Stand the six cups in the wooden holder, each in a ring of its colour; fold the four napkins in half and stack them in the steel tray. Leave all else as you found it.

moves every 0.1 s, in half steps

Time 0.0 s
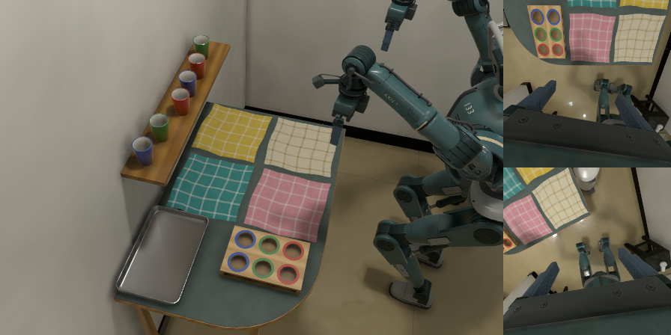C552 R614711541500600499546501589110e676691566 L567721455501600500546500589110e625697419

hold
B501501500
B503504501
B506508503
B509512505
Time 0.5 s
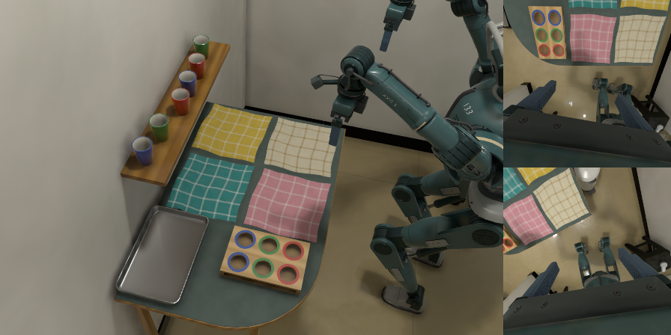C552 R612711540499600499546501589110e674691565 L566721454501600500546500589110e624697418

B512515506
B515519507
B518522509
B521526510
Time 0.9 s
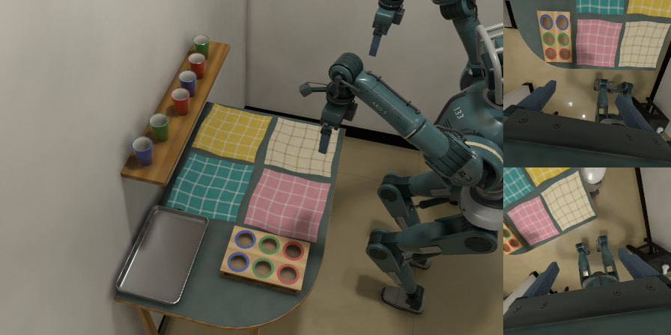C552 R602711534499600499544501590110e663691560 L557721447501600500544500590110e616697412

B522528511
B524531511
B526533512
B527535513
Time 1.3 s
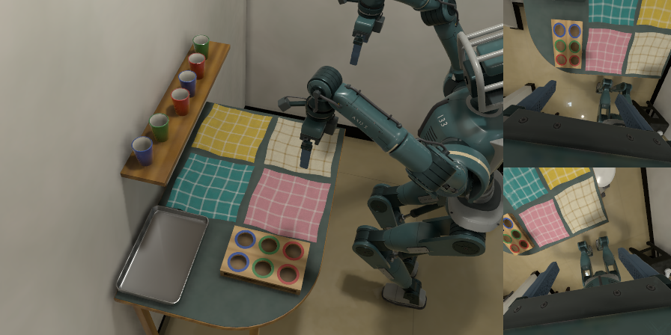C552 R585711523500600499541501591110e645691551 L544721434501600500541500591110e603697402

B528536514
B529537514
B530538515
B530539515
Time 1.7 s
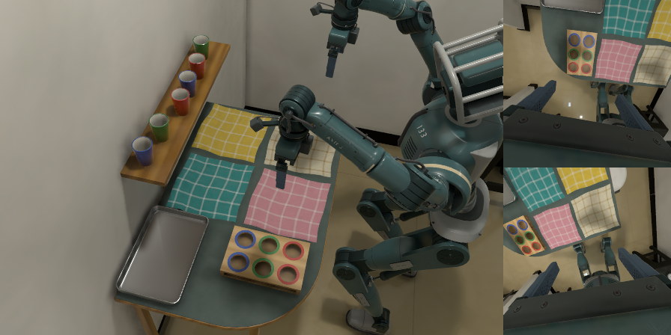C552 R565711509500600499537501593110e624691540 L527721418501600500537500593110e589697389

B530539514
B530538514
B529537514
B528535514
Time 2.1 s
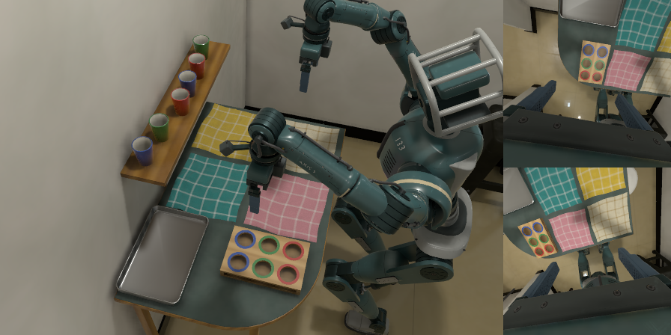C552 R545711494500600499533501595110e603691527 L511721402501600500533500595110e574697374

B527534513
B525532512
B523530511
B521527510
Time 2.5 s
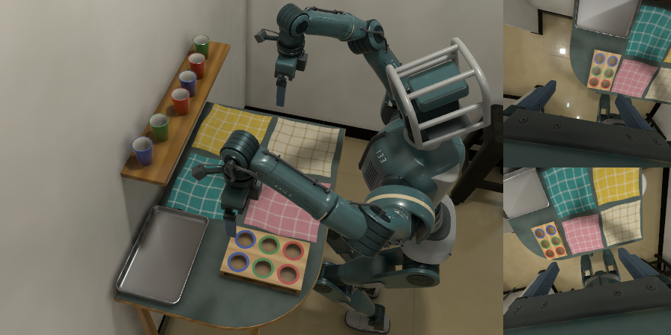C552 R529711480500600499529501596110e585691515 L499721387501600500529499596110e563697362

B519524509
B516521508
B514517507
B511513505
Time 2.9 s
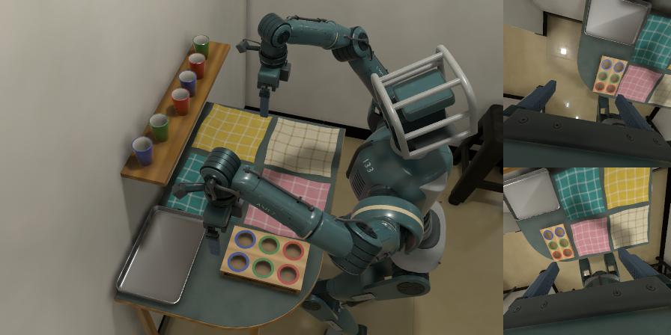C552 R519711470500600499527501596110e574691507 L491721376501600500527499596110e555697353

B508510504
B505506502
hold
hold
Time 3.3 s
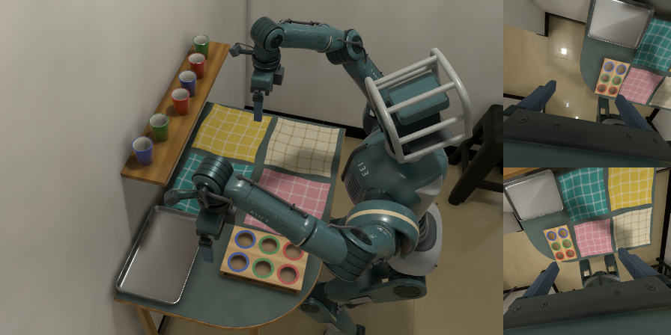C552 R515711467500600499526501597110e570691505 L488721373501600500526499597110e552697351

hold
hold
hold
hold
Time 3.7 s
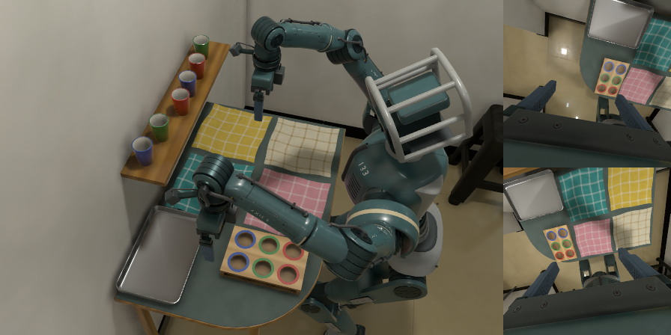C552 R515711468500600499526501597110e570691505 L488721374501600500526500597110e553697351

hold
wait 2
R500502500e500490510 L500502500e501494494
Re501482516 Le502488490
Re503478517 Le502486488
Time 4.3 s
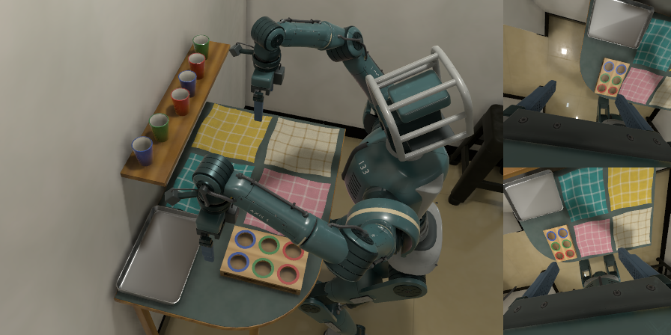C552 R515711468500600499526501597110e570690507 L488721374501600500526500597110e553695350

Re502478519 Le502486488
Re500474520 Le501482486
Re500470520 Le501480484
Re502468521 Le501478484
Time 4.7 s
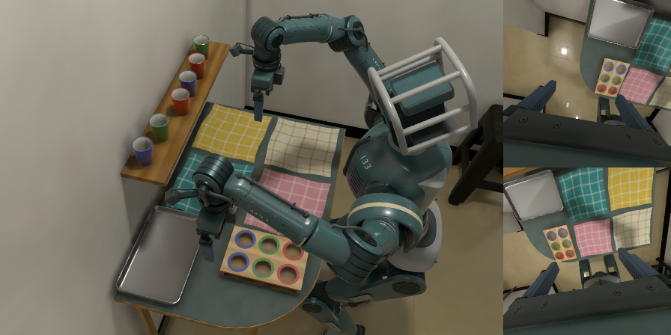C552 R515711468500600499526501597110e571684511 L488721374501600500526500597110e553692347

R500502500e499466522 Le501476484
Re499466522 Le502474482
Re498466520 Le499474484
Re498466518 L498502500e499476484
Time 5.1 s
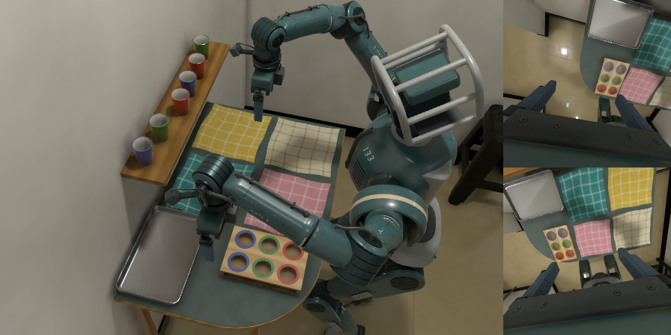C552 R515711468500600499526501597110e570676515 L488722374501600500526500597110e554686343

Re496466518 Le499474485
Re497466516 Le501474486
Re497466516 Le501474486
Re495466513 Le499474485
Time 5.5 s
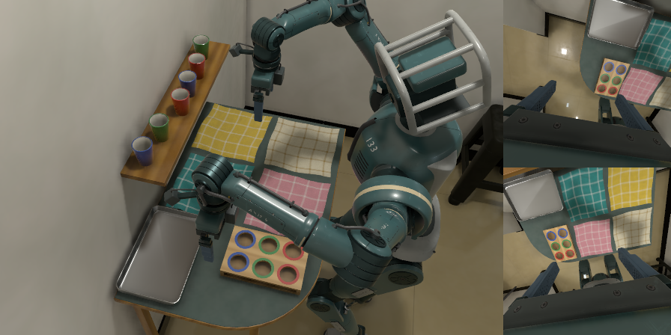C552 R515711468500600499526501597110e570669519 L488722374501600500526500597110e554680340

Re495466513 Le499474487
Re496466511 L500498498e499474487
Re496468511 L500498500e498474489
R502500500e494472509 Le498476491
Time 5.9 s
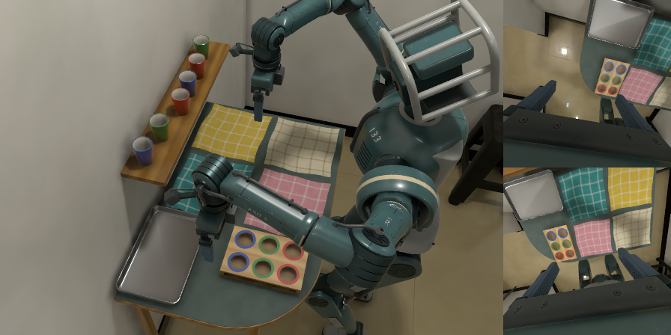C552 R515711468500600499526501597110e568661521 L488721374501600500526500597110e553675338

Re496476507 Le497480493
R500498500e497480505 Le499484494
Re497484504 Le499486496
Re497486504 L500498500e498488498
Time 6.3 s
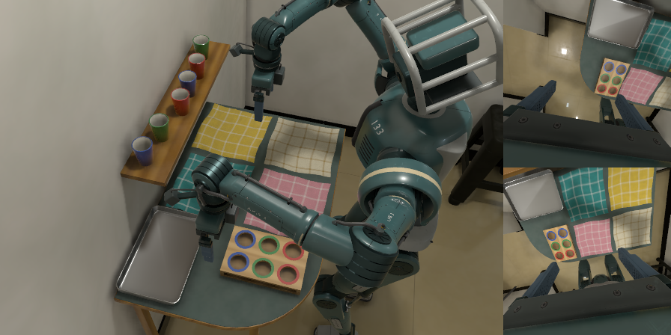C552 R515711468500600499526501597110e567657523 L488722374501600500526500597110e553671336

Le498492498
hold
hold
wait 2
L500498498
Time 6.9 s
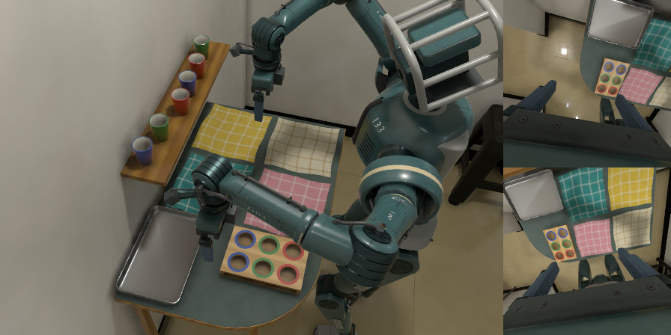C552 R515711468500600499526501597110e567656523 L488722374501600500526500597110e553670336

L499498494
L501496486500498502500
L503496478499496504500
L504496472499496504500e519502486
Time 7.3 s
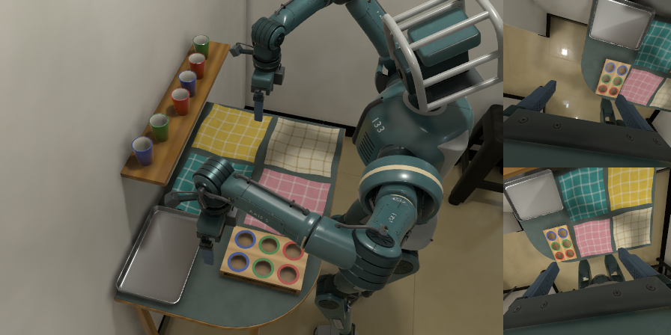C552 R515711468500600499526501597110e567656523 L488721371499600500525500597110e554671334

L505496466499496504500e522502484
L506496460499496506500e525510479
L507498455499494506500e528516475
L510500451499494506500e530520476
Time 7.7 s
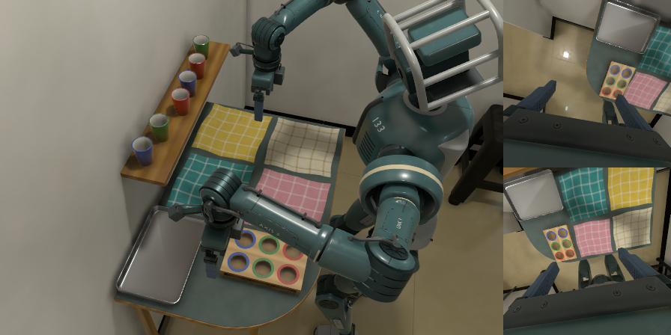C552 R515711468500600499526501597110e567655523 L490720362495600499521502598110e560673330

L511502449499494506500e530524474
L512506451501494506500e530530472
L512512453501496506500e530534472
L511516457501498506500e528540473
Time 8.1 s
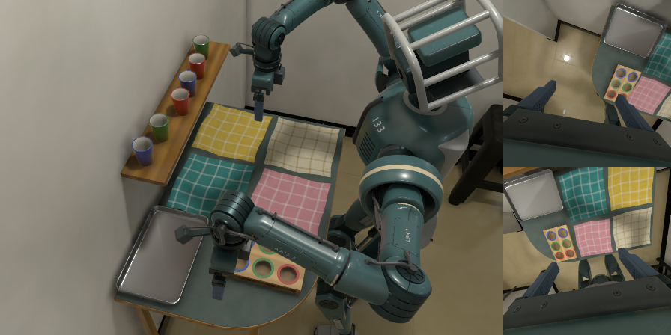C552 R515711468500600499526501597110e567655523 L493722352490600500517502598110e566679324

L510518463501498506500e521546476
L508524473501500506500e515550479
L504526480503504507500
L498526489503506507500e505554485
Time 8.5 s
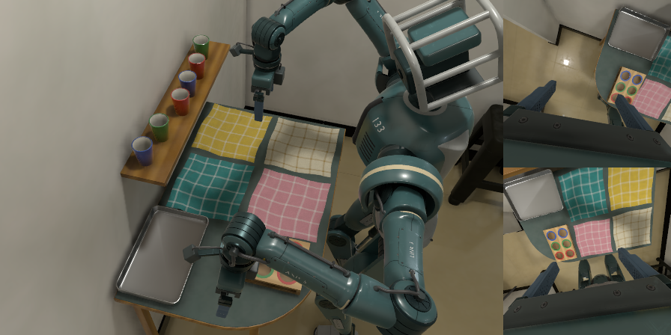C552 R515711468500600499526501597110e567655523 L494727346485599501518501598110e570691319

L494528501501508506500e496550491
L489526512501510506500e487552495
L485522521500512508500e480552498
L480516528498514508500e473550504
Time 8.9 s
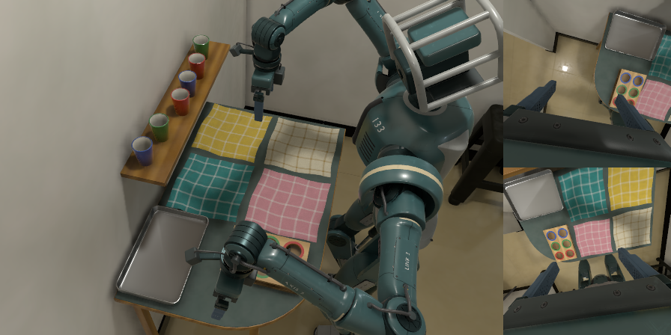C552 R515711468500600499526501597110e567656523 L492732348480598503525502597110e568702317

L476510538496516509500e465546509
Re500500500 L472506547496518511500e463540513
L465500560499516514500e454532515
L457494577503514515500e446530523
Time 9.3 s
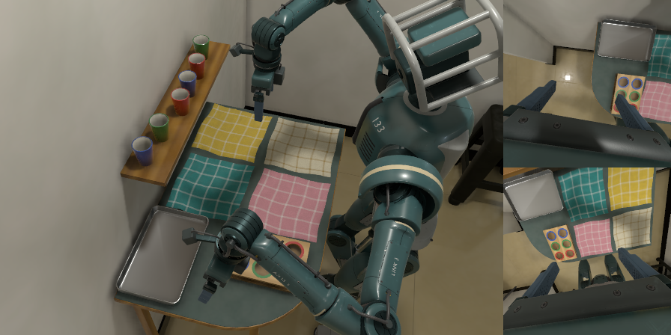C552 R515711468500600499526501597110e567656523 L485734358472596504537507593110e560711320

L452492592509508516500e441520528
L449488608515504517500e440514534
L452482614517502516500e436506540
L458478614517502516500e440500543
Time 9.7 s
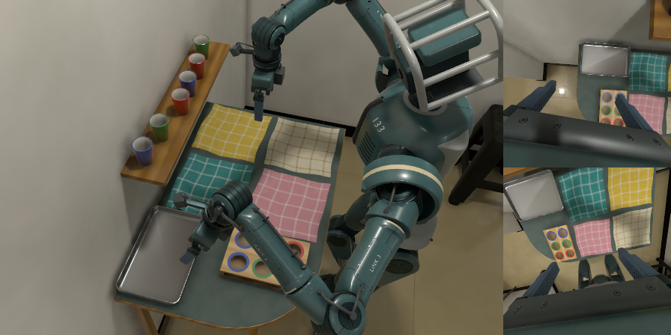C552 R515711468500600499526501597110e567655523 L474731381461591514541503591110e546715328

L465470609515502515500e444490543
L472468603511504515500e451482541
L481468592509504514500e460480537
L487468583508504512500e464480535
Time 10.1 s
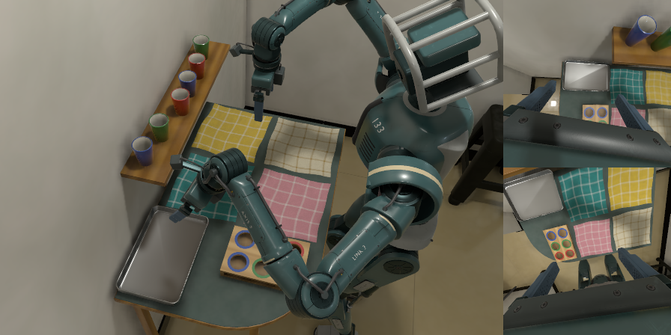C552 R515711468500600499526501597110e567656523 L468724403452585522542500591110e534712337

L491470572508504512500e471478529
Re500500502 L494476560506502509500e479480524
L496480548505502507500e483482521
L498484536503502507500e489486514
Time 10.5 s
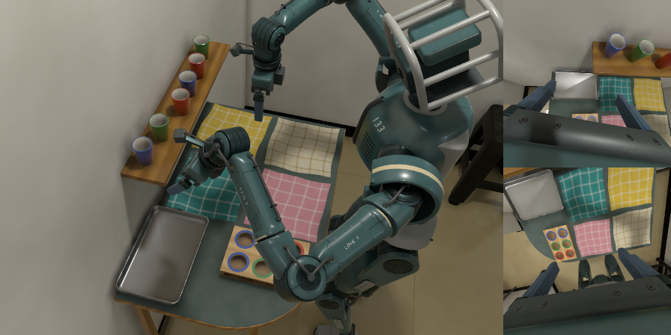C552 R515711468500600499526501597110e567656523 L466719417447580527544500590110e529707343

L499488522
L500494510
hold
L500500502
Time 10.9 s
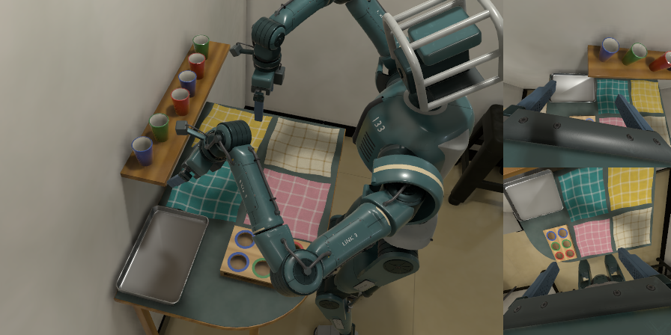C552 R515711468500600499526501597110e567655523 L466717420445579527545500590110e528706345

hold
hold
R495500505500498502496 L498500502500500500497
R490502510501498504493 L495502505500500500494
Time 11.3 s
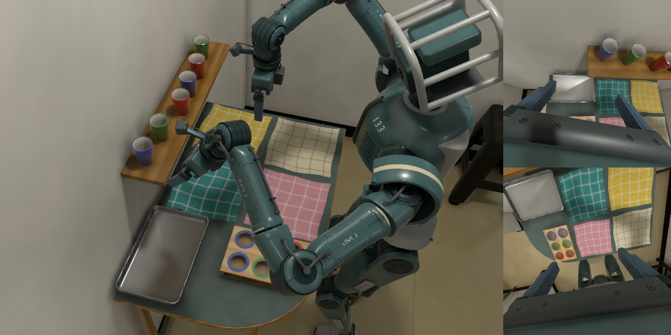C552 R515711468499600499526501597106e567655523 L466717420445579527545500590107e527706345

R483506521501498506500 L492502511
R475508530502496511497 L489504514500500502496
R467510538503494515500 L484504517
R462512543503494517496 L481506521502500500497
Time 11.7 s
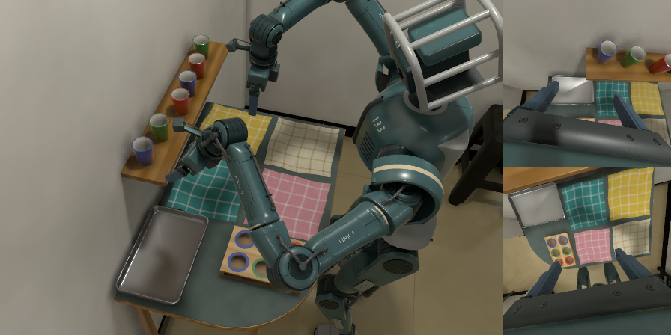C552 R510712474491600500523502597100e568657527 L463718423445579527545500590100e526706347

R457514550502492519500e509506526 L479506522
R452514555504492519497 L476506526500500502497
R449514559504492521500 L473506529
R446516562503492523496 L471506529502500502496
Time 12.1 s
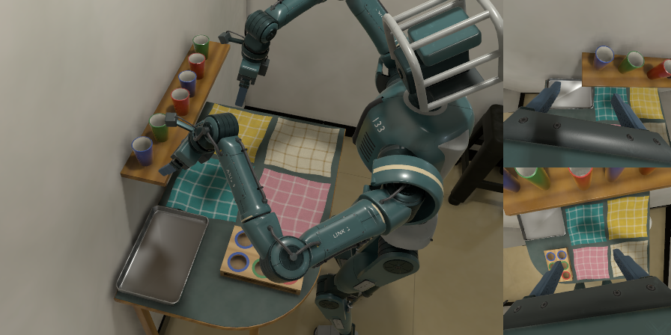C552 R499715486477597502517502599093e569659534 L458719429444578528545500589094e522706353

R443516566503492525500 L471508529
R444516564503490525497e511516535 L473508529500500500497
R446516562505490526500e510516531 L473508531
R446514562505492524496e508520530 L473508531502500502497
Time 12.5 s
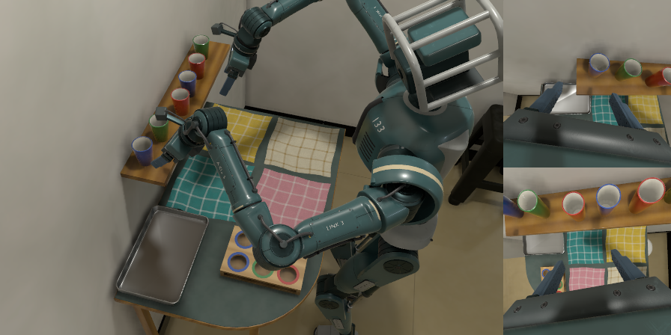C552 R487719500459591502509502600086e571663542 L452721435444578528545500589087e518707360

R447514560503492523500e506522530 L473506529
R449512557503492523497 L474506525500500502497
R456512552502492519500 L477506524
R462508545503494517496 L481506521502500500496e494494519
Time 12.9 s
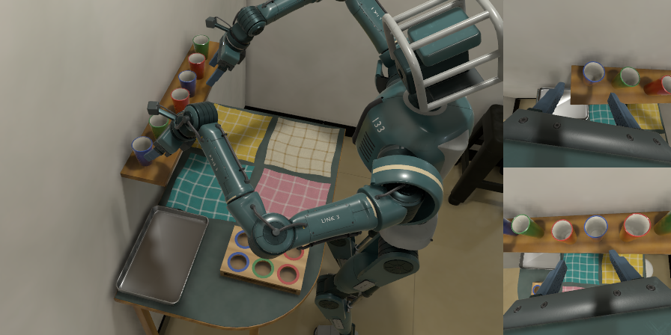C552 R476722512444583500503501600079e572668548 L446723441443577528545500589081e516707367

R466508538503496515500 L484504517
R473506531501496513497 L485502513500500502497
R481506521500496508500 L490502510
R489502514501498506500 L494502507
